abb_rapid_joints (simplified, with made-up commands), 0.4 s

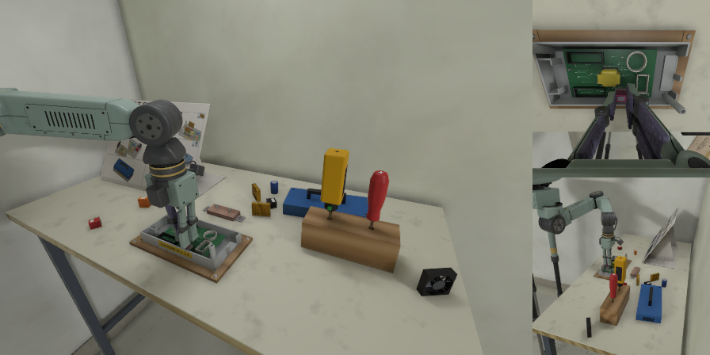R joints -74 104 84 136 77 84 -62, 558 24 851, 1 0 -100, 0 -100 0, 15. Torso joints 619. Base. Camera 274 -333 1182, 80 42 -43, 46 -89 -3
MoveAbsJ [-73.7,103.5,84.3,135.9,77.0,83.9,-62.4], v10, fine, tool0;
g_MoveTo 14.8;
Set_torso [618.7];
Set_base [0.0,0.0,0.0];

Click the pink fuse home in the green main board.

MoveAbsJ [-73.7,103.4,84.7,136.0,77.3,83.7,-62.4], v10, fine, tool0;
g_MoveTo 29.8;
Set_base [-0.2,0.1,0.0];
